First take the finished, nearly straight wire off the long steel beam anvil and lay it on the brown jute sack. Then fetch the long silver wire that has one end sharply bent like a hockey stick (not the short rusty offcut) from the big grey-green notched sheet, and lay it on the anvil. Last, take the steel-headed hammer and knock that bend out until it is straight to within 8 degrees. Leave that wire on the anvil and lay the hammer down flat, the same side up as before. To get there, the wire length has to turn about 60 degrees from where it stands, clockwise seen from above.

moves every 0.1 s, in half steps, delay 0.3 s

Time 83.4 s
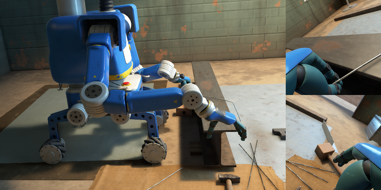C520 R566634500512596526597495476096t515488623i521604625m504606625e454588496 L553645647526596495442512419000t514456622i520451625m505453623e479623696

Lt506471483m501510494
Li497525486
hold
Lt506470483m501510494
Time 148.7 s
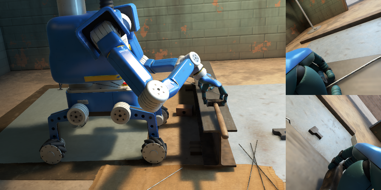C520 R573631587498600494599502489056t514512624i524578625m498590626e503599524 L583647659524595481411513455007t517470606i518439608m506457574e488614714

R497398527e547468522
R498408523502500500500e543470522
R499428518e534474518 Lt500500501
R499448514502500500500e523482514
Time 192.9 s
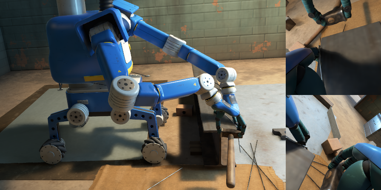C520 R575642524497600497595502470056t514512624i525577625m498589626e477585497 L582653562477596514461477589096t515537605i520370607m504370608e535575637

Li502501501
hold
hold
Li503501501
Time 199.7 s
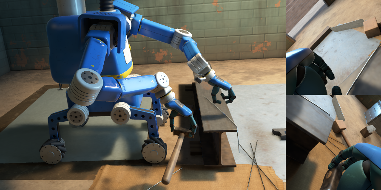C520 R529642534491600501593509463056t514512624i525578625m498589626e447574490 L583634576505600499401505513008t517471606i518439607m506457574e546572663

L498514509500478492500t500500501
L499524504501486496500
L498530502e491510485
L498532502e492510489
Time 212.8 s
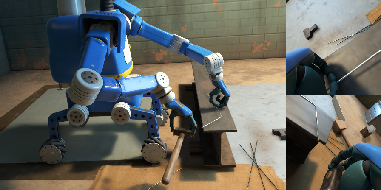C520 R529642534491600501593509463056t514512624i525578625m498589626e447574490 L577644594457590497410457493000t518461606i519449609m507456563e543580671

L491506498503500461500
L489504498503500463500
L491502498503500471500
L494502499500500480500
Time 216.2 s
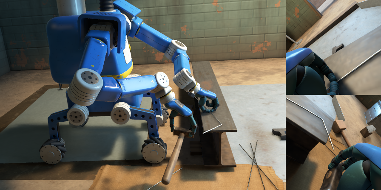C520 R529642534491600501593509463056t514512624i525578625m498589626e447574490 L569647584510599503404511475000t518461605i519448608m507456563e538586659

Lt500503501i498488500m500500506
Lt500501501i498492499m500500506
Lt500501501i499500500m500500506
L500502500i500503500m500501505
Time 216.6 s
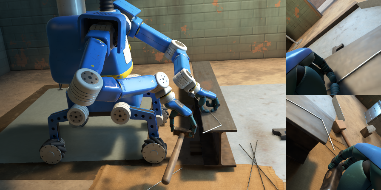C520 R529642534491600501593509463056t514512624i525578625m498589626e447574490 L569647584510599503404511475002t517466606i519442608m507456564e538586659

hold
hold
L498486500
L500470500500502500500t501501501
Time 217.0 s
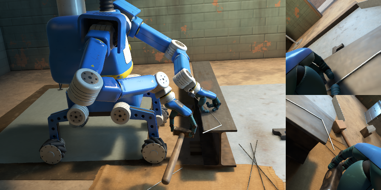C520 R529642534491600501593509463056t514512624i525578625m498589626e447574490 L569647584510599503404510475006t517467606i518437608m507457572e538586659

L501462496502510500500
L500466492502520500500
L502472487504528499500
L501474486504534499500
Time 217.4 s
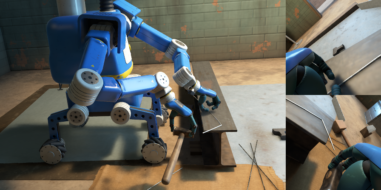C520 R529642534491600501593509463056t514512624i525578625m498589626e447574490 L569644584510599503404510476006t518468607i518438608m507457574e539585659

L501476484504538499500e518470509
L501480486504536499500
L502484489504528499500
L501488494502518500500
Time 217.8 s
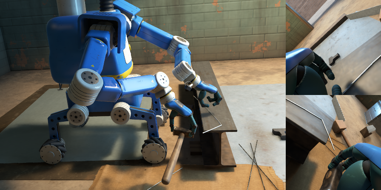C520 R529642534491600501593509463056t514512624i525578625m498589626e447574490 L570638581511599503401511495006t518468607i518438608m507457574e541581662

L499494496500510500500
hold
L500500500
hold
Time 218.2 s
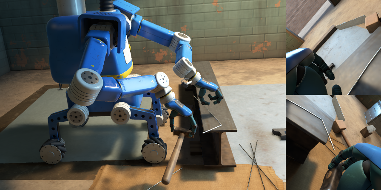C520 R529642534491600501593509463056t514512624i525578625m498589626e447574490 L570635579512599504401511513006t518468607i518438608m507457574e544577664

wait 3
Lt499505505i499492504m499498505
Lt499525515i497472509m498487525
Lt498551510i501448504m497454540
Lt497558495i503447495m497423529
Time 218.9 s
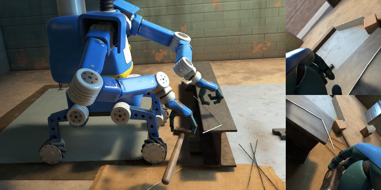C520 R529642534491600501593509463056t514512624i525578625m498589626e447574490 L570635579512599504402511514006t518468607i518438608m507457574e544576664

Lt497540489i505464492m499426508
Lt497520487i504482492m501455493
Lt500507494
Lt501504496i501497498
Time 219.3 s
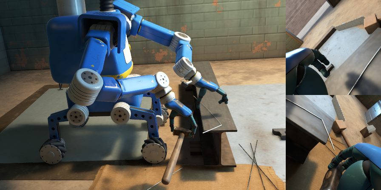C520 R529642534491600501593509463056t514512624i525578625m498589626e447574490 L570635579512599504402511514096t516524617i518382613m503399616e544576664

R501498504
R507498513498504500500 L500502500502506500500
R512496522498508500500 L499504496502512500500
R516496532498512500500 L501506494504522499500t500500499
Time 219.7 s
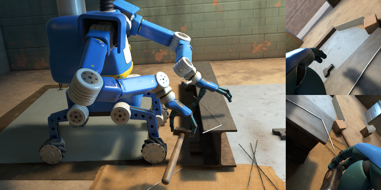C520 R529642534491600501593509463056t514512624i525578625m498589626e447574490 L570635579512599504402511514096t515536607i521371607m504370608e544576664

R517496535498512500500 L500508490504530499500
R517498535498512500500 L500510490504536499500
R516496530498512500500 L500510488504540499500e508482511
R510496521 L502510487504540499500
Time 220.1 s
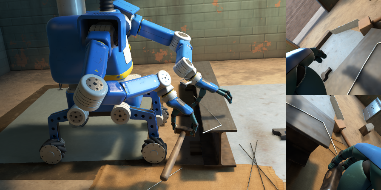C520 R532642538490600501590509458056t514512624i525578625m498589626e450580492 L570636578512599505404511524096t515536606i521370607m504370608e545576665

L504510487506540499500
R500498502 L502512487506540501500
L500510488504542501500
L502510487504540499500
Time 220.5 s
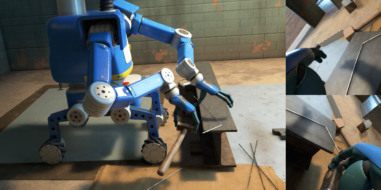C520 R534642543490600501587509452056t514512624i525578625m498589626e456588496 L571638575514599505413510548096t515536606i521371607m504370608e546572667

L502510487504540499500
L502510487504540499500e507480495
L502510487504540501500e508474490
L502510487506540501500
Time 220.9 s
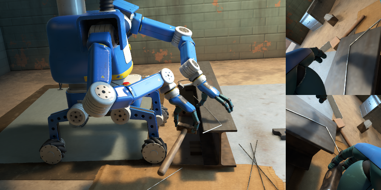C520 R534642543490600501588509452056t514512624i525578625m498589626e456588496 L571640573515599505429508570096t515536606i521371607m504370608e547570669

L500512488506540501500
L500510488504538499500
L500508488504536499500
L500506490504528499500
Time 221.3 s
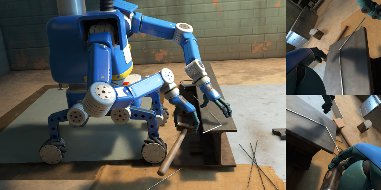C520 R534642543490600501588509453056t514512624i525578625m498589626e456588496 L572642570516599504451504587096t515536606i521371607m504370608e549565668

L501504494502520500500
hold
hold
hold
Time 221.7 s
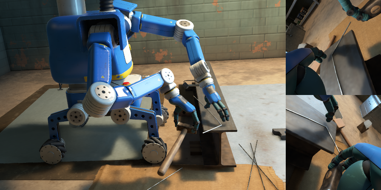C520 R534642543490600501588509453056t514512624i525578625m498589626e456588496 L572644568517598504471501596096t515536606i521371607m504370608e550561665

L500500502500500500500
hold
R500496500
L498500500
hold
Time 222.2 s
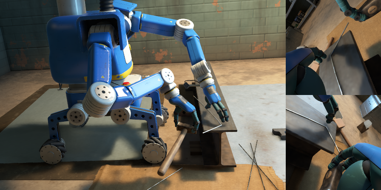C520 R534642543490600501588509453056t514512624i525578625m498589626e456588496 L572644567517598503474501597096t515536606i521371607m504370608e550560664

R500496500
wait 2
L498504502504500497500
L499506504507502495500
L501508504509502492500
L501508504509502492500
hold
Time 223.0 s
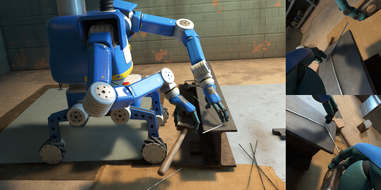C520 R534642543490600501588509453056t514512624i525578625m498589626e456588496 L572645568518598505474500597096t515536606i521371607m504370608e550560664

hold
L498500500500500498500
hold
L498500500
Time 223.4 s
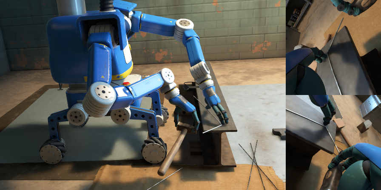C520 R534642543490600501588509453056t514512624i525578625m498589626e456588496 L572646568522597509475496597096t515536606i521371607m504370608e549559661

hold
L500502502
L500508500
L498514500
L498516500
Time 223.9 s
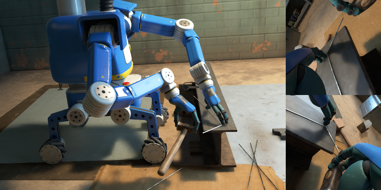C520 R534642543490600501588509453056t514512624i525578625m498589626e456588496 L572646568523597509475497597096t515536606i521371607m504370608e549560661

L498518502
L498522502
L496526503
L497530505i502502502
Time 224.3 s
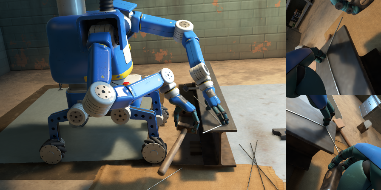C520 R534642543490600501588509453056t514512624i525578625m498589626e456588496 L573647568523597508475498597096t515536606i520369606m504369608e549561661

L497534505m501501502
L497538507t501499502i503504503
L497542507m502502503
R500500500 L497544507i504505504m502503503
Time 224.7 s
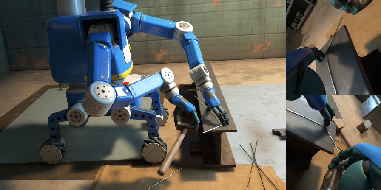C520 R534642543491600501588509453056t514512624i525578625m498589626e456588496 L573648567524597505475501597096t514537605i519368605m503368606e549563662

Lt502498503
L498546509i504506505m503504504
Li505507505m503505504
L496548509t503497504i505507506m503505505
Li505508506m503506505
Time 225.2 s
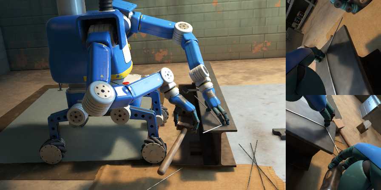C520 R534641543491600501588509453056t514512624i525578625m498589626e456588496 L573648567524597505475501597096t514538605i520368605m503367606e548564662

L496546509
Lt503496505i505509507m503507505
hold
Li505510507
Lt503495505m503508505
Li505511507
R502500500
R513500502498500498500 Lt503495505m503508505
R523500504495500497500 Li505512508m503509506
R529502505495500495500
R529502503495500495500 L494548509i505512508
R526502495 Li505512508
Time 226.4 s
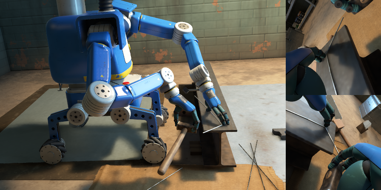C520 R535641543491600501588508452056t514512624i525578625m498589626e456588496 L573648567524597505475501597096t515538605i521368606m504368607e548564662

R522500488 Li505512508
R520502478498498500500 Lt503494505i505513508m502509505
R518502474498494500500
R518502474498492500500
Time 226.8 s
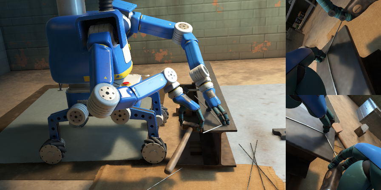C520 R540641543495600499588504452056t514512624i525578625m498589626e460591498 L573648567524597504475502597096t515538605i521369606m504369608e548564662

R516500477500492500500 Li505513508m502509505
R514500479500494500500
R515502481498496500500
R510502488e505488493 Li505513508
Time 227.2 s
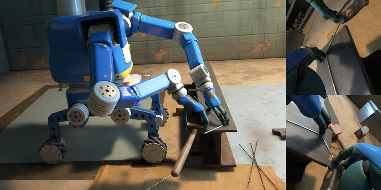C520 R544641539495600498589504455056t514512624i525577625m499589626e460588496 L573648567524597504475502597096t515538604i521369606m504369608e548564662

R506502491 Lm502509505
R505502493498500500500 Li506513508
R503502495 Lt502494505
L492550514i506514508m501509505
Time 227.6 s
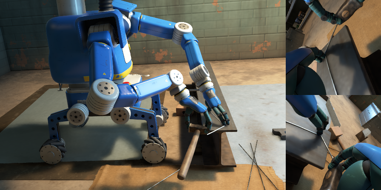C520 R546641536495600499591504458056t514512624i525577625m499589626e460586495 L573648567524597504475502597096t516538604i520370607m505370608e548564662

R506502491498498500500 Lt501494505m500508505
R514502477498492500500 Lt501493506i507513508
R522504467498488500500 Li507513508
R527504460496488501500 Li508513508
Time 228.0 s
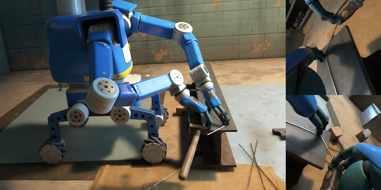C520 R546641536496600499591503459056t514512624i525577625m499589626e460585495 L573648566524597504474502597096t516538604i520370607m505370608e548564662

R531504462496488501500 L490552514i510512508m499507506
R533504461496488501500 Lt500493506m498507506
R530502466498490500500 Lt499493506
L487552515
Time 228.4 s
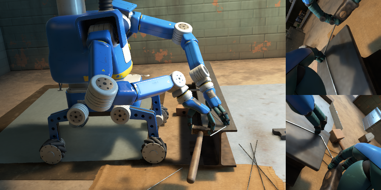C520 R549641532496600499594504466056t513511624i525576625m499588626e460582493 L574648566524597505473502596096t516538605i517371607m506370608e548564661

Lt498493506m501509505
Lt497493506i515514508
Li516514508
Li517514508m501510505
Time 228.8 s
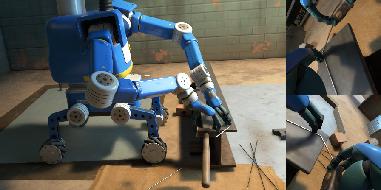C520 R553641528495600499596504474056t512509624i525575625m499587626e461578491 L574648566524597506471501596096t517538605i514370606m503368608e548565661

R502504498496506499500 L485552515t496492506i518514509
R493504507496510499500 Li519515509m501510505
R487504515496512499500 Lt496492506
R485504519496512499500 Lt496492506i520516509m502510505
R486504521495512497500 L485552515i520516509
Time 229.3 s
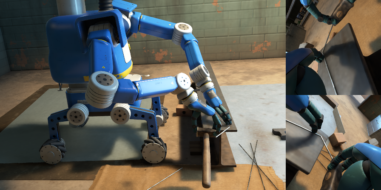C520 R552641529496600499596504473056t512509624i525575625m499587626e461579491 L574648566524597506470501595096t516538605i515370606m503369608e548565661

R484502521495512497500 Li520516508m502511505
R482502524498510498500
R479502526498510498500 Lt497492506
R470504534497512496500 Li513518509
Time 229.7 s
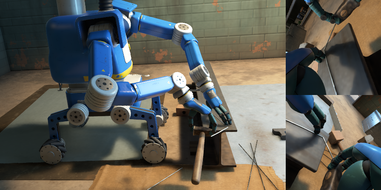C520 R549642532498600497594501466056t513511624i525576625m499588626e459582493 L574648566524597506470502595096t515537605i521370606m503369608e548565661

R461506542497516496500 Lm503508504
R461506542497516496500 Lm503507504
R466504537498512498500e495528517 Li510519510
R480502522498508498500e500514508 Lt499492506i509519510m504506503
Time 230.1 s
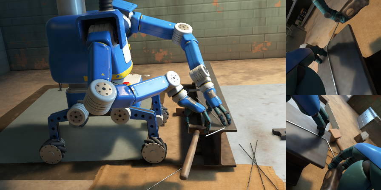C520 R544642538500600496591498459056t513512624i525577625m499589626e458587495 L574648566524597505471503596096t514537605i527369606m503372609e548565662

Li508519510
Lt499492507i507519511
Lm505505503
R500502500498498502500 Lt500492507i506520511
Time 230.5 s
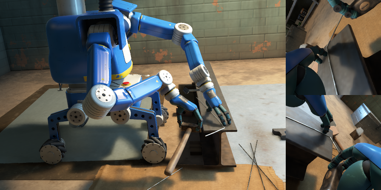C520 R539642543502600495587496452056t513512624i525577625m499589626e456592499 L574648566524597504471503596096t514537605i528369606m503372609e548565662

Li505520511m505504503
hold
L488550514i504520511m505503502
L488542514i503521511
L488534514i502521511m505503502
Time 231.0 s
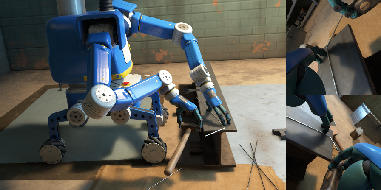C520 R538642543502600495588496452056t513512624i525577625m499589626e456592499 L574648566524597504471503596096t514537605i527369606m503372609e548565662

L488524514i502521511m505503502
L490516512i501521511m504502502
L494506511t501493505
L496500509t501495504i501519510m501501501
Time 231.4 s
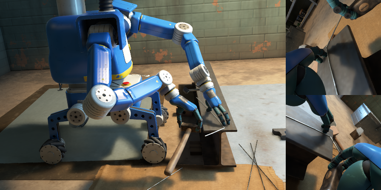C520 R538642543502600495588496452056t513512624i525577625m499589626e456592499 L573647566523597505473502596096t514537606i525370607m505371609e548564662

L497496507t501498502i500516508m498499499
L497498507t501503498i500512506m496497498
L497502507t500506496i500507503m496497498
Lt500506495i499503501
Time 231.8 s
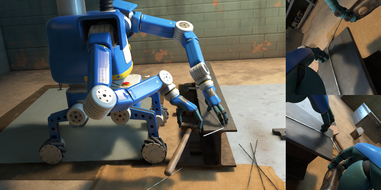C520 R538642543501600495588497452056t513512624i525577625m499589626e456592499 L573646567523597506474500597096t515530611i525378612m509373611e549562662

Li499500500m499499499
Li499498498
L501504504i498496498
L500492502i498495497
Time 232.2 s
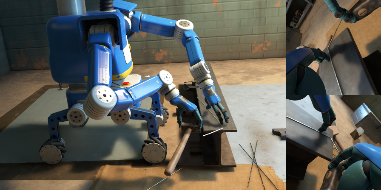C520 R539642543501600495588497452056t513512624i525577625m499589626e456592499 L572645567523597508475498597096t515536607i523381614m504370608e549561662

L499480496i498494497
L495482485i499494496
L493492473i500495496
L491502465
L491504461i500498499e488506456
